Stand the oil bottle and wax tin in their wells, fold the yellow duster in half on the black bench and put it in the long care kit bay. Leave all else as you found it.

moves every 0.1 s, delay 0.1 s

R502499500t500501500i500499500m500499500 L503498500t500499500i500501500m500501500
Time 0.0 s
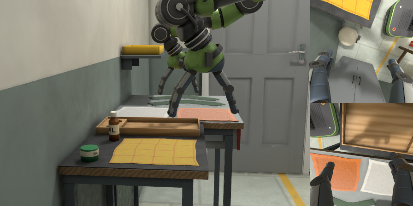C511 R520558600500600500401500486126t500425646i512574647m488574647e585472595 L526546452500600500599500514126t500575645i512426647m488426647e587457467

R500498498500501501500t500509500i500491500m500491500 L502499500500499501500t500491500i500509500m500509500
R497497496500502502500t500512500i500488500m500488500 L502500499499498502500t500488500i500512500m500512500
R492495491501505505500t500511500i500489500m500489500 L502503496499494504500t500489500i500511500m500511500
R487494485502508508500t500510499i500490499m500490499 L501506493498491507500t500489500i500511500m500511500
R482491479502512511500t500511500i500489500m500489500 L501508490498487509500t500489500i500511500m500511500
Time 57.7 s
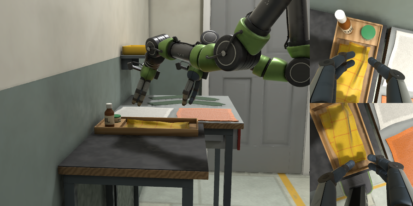C511 R527565583472595511537500593030t500476645i512523647m488523647e625536559 L480565587463593500499500600030t500524645i512477646m488477647e556517502

hold
hold
hold
hold
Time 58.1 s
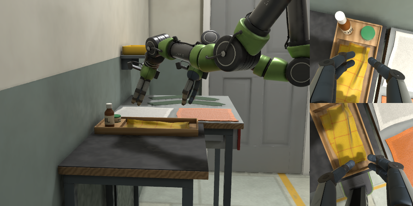C511 R527565583471595512537500593030t500476645i512523647m488523647e625535559 L480565587462593499499500600030t500524645i512477646m488477647e556517502

L501499499
R501500498
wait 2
R501499499
hold
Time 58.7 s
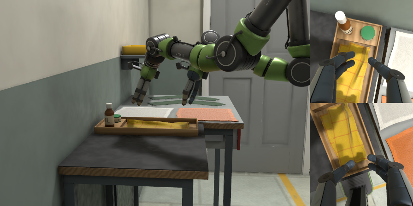C511 R527565583471595512537500593030t500476645i512523647m488523647e626535559 L480565587462593499499500600030t500524645i512477646m488477647e556517502

hold
L500503497500500498500t500492500i500508500m500505500
L500507495500502495500t500490500i500510500
L498516491500504490500t500495500i500505500m500505500
L498523487501506486500t500496500i500504500m500505500
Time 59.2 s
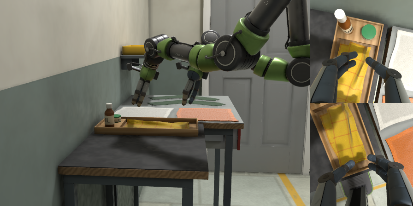C511 R527565583471595512537500593030t500476645i512523647m488523647e626535559 L480566586466594500501501600017t500517645i512484647m488481647e555516502

L497529484501507482500m500505500
L497531483502507481500t500498499i500502499m500501499
L497533485501506484500t500494498i500505499m500504499
L498533489501504489500t500498500i500501500m500501500
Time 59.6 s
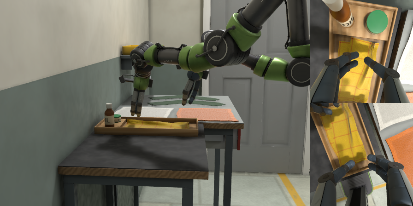C511 R527565583471595512537500593030t500476645i512523647m488523647e626535559 L479577581485599503508499600011t500514645i512487646m488485646e548513501

L500527493501503494500t500495499i500504499m500505499
L501519496t500493497i500506498m500507498
Lt500503501i500499501m500500501
L501503498t500505502
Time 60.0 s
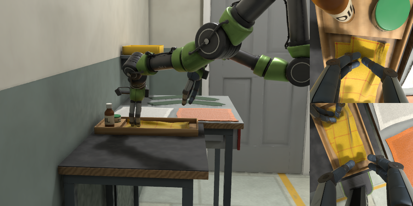C511 R527565583471595512537500593030t500476645i512523647m488523647e626535559 L479586579493600504512497599000t500508643i512491645m488491645e543508503

L501500496500499500500
L502499492500497500500m500497501
L503500489500496500500i500499500m500497501
L503500486500495500500m500497501
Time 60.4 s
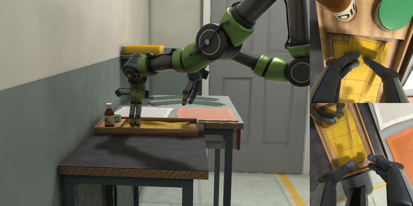C511 R527565583471595512537500593030t500476645i512523647m488523647e626535559 L479586578493600504510497599008t500514645i512488647m488489646e543509502

L503500485500495500500m500496501
L503500485500495500500
L503500486500495500500m500496501
L503499488500496500500m500496501
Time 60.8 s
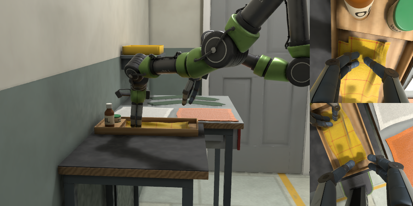C511 R527565583471595512537500593030t500476645i512523647m488523647e626535559 L480586573493600503504497600009t500514645i512487647m488488646e546514498

L502500492
hold
L501500498
hold
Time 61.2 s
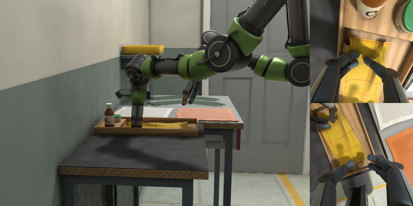C511 R527565583471595512537500593030t500476645i512523647m488523647e626535559 L480586571493600503501497600010t500514645i512487647m488487646e548516495

Lm500497502
hold
L500500502500501500500
L500500505500502500500
L499500509500504500500
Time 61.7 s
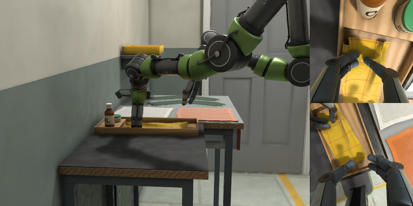C511 R527565583471595512537500593030t500476645i512523647m488523647e626535559 L480586571493600503502497600010t500514645i512487647m488487647e548516496

L499500512500504500500
L499501512501504500500
L500501511501504500500
hold
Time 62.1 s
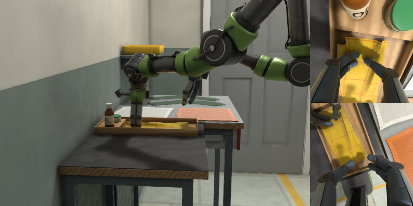C511 R527565583471595512537500593030t500476645i512523647m488523647e626535559 L480586575494600503506497600011t500514645i512487647m488485647e545513499

L500500503m500501500
L500496500
L500490500500500501500
L500481503499500502500m500501500
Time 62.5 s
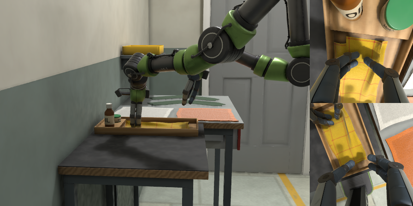C511 R527565583471595512537500593030t500476645i512523647m488523647e626535559 L480586576494600503508497600010t500514645i512487647m488485647e544511500

L500476508498500503500m500501499
L499479515497500506500
L498486520495500508500
L498493519495500508500
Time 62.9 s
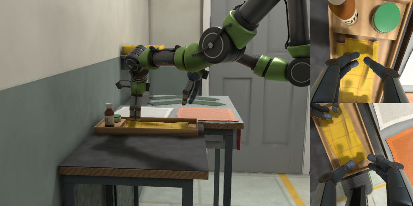C511 R527565583471595512537500593030t500476645i512523647m488523647e626535559 L479579580489599501508500600010t500514645i512487647m488487646e545511501

L498496515496500507500
L499498508
hold
hold
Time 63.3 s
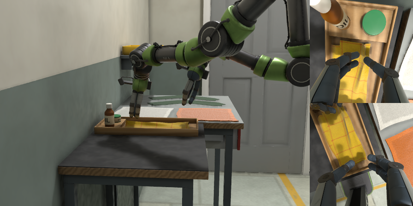C511 R527565583471595512537500593030t500476645i512523647m488523647e626535559 L478578585482598496508505600010t500514645i512487647m488487646e545507507

L501499499500500500500
hold
L501499499
Lt500505500i500495500m500496500
